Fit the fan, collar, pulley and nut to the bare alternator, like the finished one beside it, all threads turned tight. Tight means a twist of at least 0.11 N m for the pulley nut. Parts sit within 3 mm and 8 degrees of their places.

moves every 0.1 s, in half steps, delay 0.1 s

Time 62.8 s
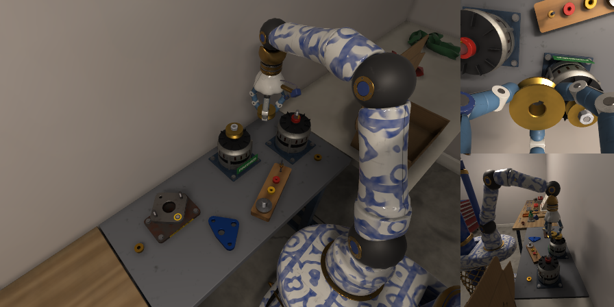C550 R530651424499600500406499467045t500469645i526515646m474515646e566573353

R610504553502472498500
R581516539502476498500
R550526522500482498500
R521520510500490500500
R506506502
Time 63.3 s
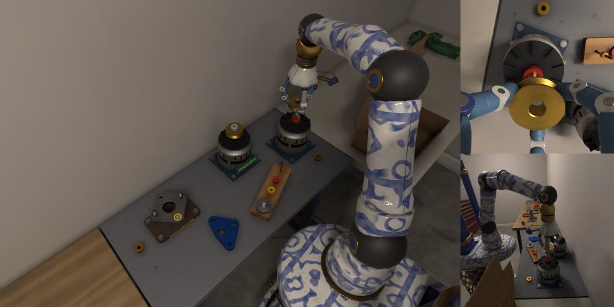C550 R554655435500600500416500446045t500469645i526515646m474515646e573576359

hold
hold
hold
hold
R500512500
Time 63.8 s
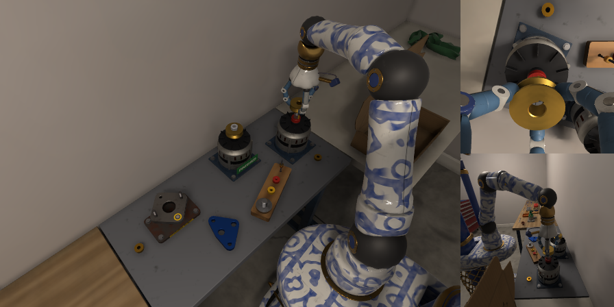C550 R555656436500600500416500445045t500469645i526515646m474515646e574576359

R500524500500502498500t500513496i481490492m520490491
R500528500
R500528500
R500526500
R500524500
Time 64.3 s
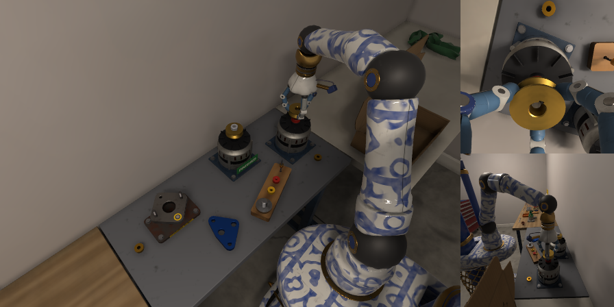C550 R555663436501600500416500446045t500470645i526515646m474516646e573577360

R500520498
R500516498
R500508500
hold
hold
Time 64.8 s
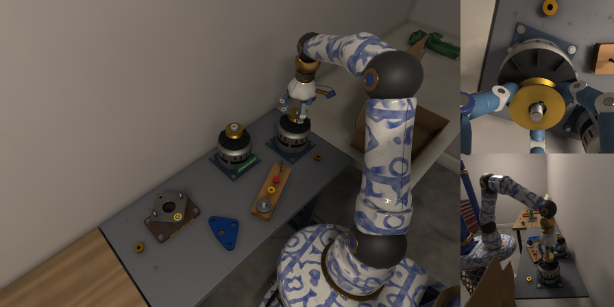C550 R555667436500600500416500446045t500470645i525515646m474515646e573578362

R500504500t500506498i490495496m510495496
Rt500501500i499500500m501500500
Rt500499500i501500500m499500500
R498502500500500500500t500499500i502501500m498501500
Rt500498499i502501500m498501500
Rt500498499i502502500m498502500
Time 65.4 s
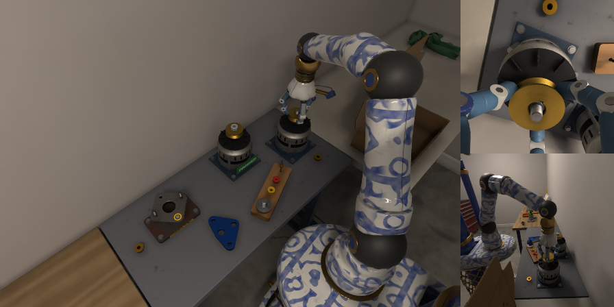C550 R555667436500600500416500446049t500467646i527516646m472516646e573578362

Rt500493501i508505501m493504501
Rt500492501i509505501m492505501
Rt500495501i507504501m495503501
Rt500499500i502501500
hold
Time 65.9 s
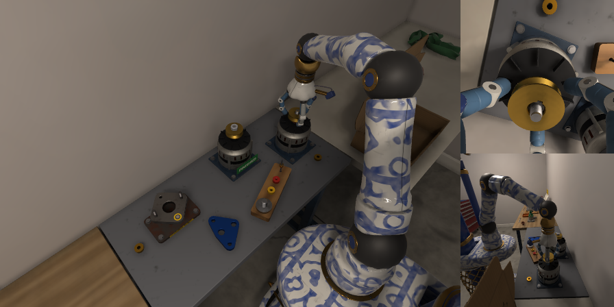C550 R555667436500600500416500446066t500459646i535521646m465521647e573578362

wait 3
R500482498
R500452498500498500500
R483436485500492498500t500497500i502501500m498501500
R451442462502484498500
R423462440502478496500t500495500i504502500m496502500
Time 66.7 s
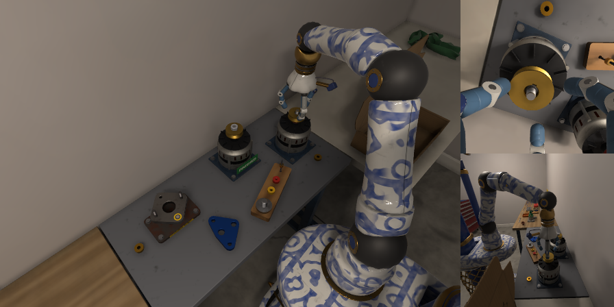C550 R552658434501600500418501442068t500458646i536521646m464521647e573576359

R409484427500476494500
R402498422500476496500t500495500i505503500m495503500
R402504422500474496500
R402502422500474496500t500496500i504503500m496502500
R402502422500474496500t500496500i504502500m496502500
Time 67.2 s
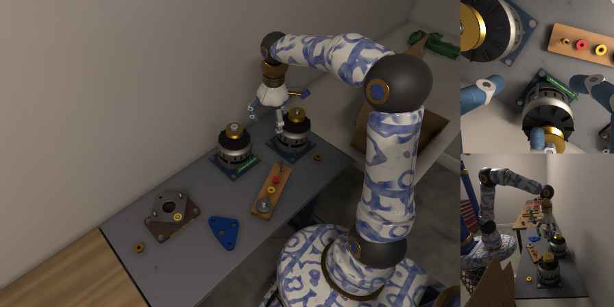C550 R527655414505600503434506425081t500452646i542524646m458524647e567570347

R402504424500474494500t500495500i504502500m496502500
R404506426500476494500t500495500i504502500m496503500
R405510430498476496500i504502500m496502500
R405516438498474496500t500496500i505503500m496503500e463516517
R406524448500474494500t500496500m496502499
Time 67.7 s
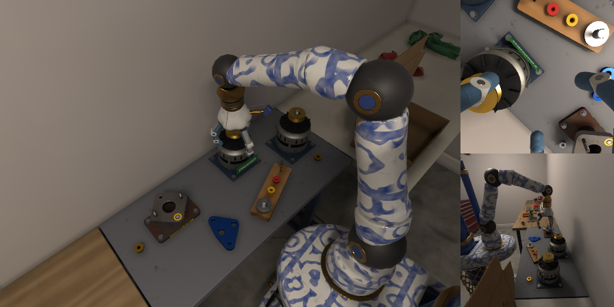C550 R501657394510599505454509412093t500445646i547527647m453527647e559570343

R409534457500474494500t500495500i505503500m495503499
R411542463498474496500i503502500m496502500
R412548471498476496500t500495500i504503500m495503500
R413556481500476496500t500497500i502502500m497501500
R413562487500474496500t500494500i505503500m496502500
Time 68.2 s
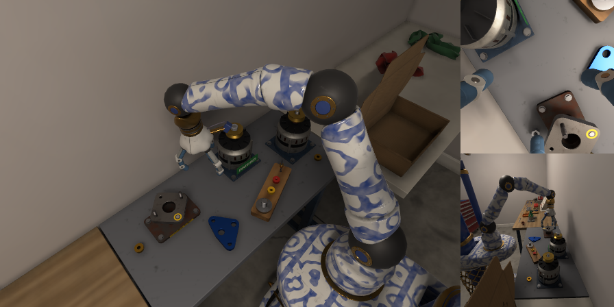C550 R477667384514599508476511403108t500438646i553531647m446531647e543580351

R416570495498474494500t500497500i503501500m498501500
R419578506498476494500t500494500i505503500m495503500
R429574512500478496500t500498500i502501500m497502500
R443562514500482498500t500496500i504502500m496503500
R465542509500488498500t500497500m497502500
